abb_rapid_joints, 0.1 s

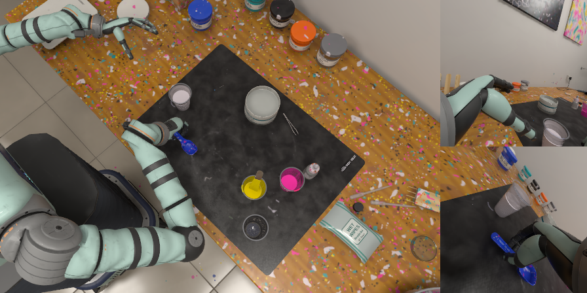R joints 46 41 -54 122 54 -115 106, 458 -122 787, 0 -9 -100, 100 1 0, 11, tips 13 28 104, 17 51 105, 3 51 105. L joints 33 46 -24 109 75 -32 54, 549 100 936, 10 -89 -45, -96 3 -28, 81, tips 13 10 103, 18 -89 104, 3 -89 105. Torso joints 199. Camera 305 -476 1808, 21 22 -95, 72 -70 -1
T_ROB_R: MoveAbsJ [45.6,41.0,-53.6,121.5,54.0,-114.6,106.3], vmax, fine, tool0;
T_ROB_R: g_MoveTo 11.0;
T_ROB_R: Set_thumb [12.8,27.5,104.2];
T_ROB_R: Set_index [17.4,51.0,105.2];
T_ROB_R: Set_middle [3.0,51.2,105.3];
T_ROB_L: MoveAbsJ [33.1,46.1,-23.7,109.2,75.3,-31.7,53.9], vmax, fine, tool0;
T_ROB_L: g_MoveTo 80.6;
T_ROB_L: Set_thumb [12.7,10.3,103.3];
T_ROB_L: Set_index [17.8,-89.0,104.3];
T_ROB_L: Set_middle [3.4,-89.5,105.3];
Set_torso [199.5];

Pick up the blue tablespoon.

T_ROB_R: MoveAbsJ [48.4,41.9,-51.2,122.8,60.1,-118.3,107.4], vmax, fine, tool0;
T_ROB_R: g_MoveTo 0.0;
T_ROB_R: Set_thumb [14.5,43.7,98.7];
T_ROB_R: Set_index [17.3,40.2,101.5];
T_ROB_R: Set_middle [3.2,45.3,102.4];
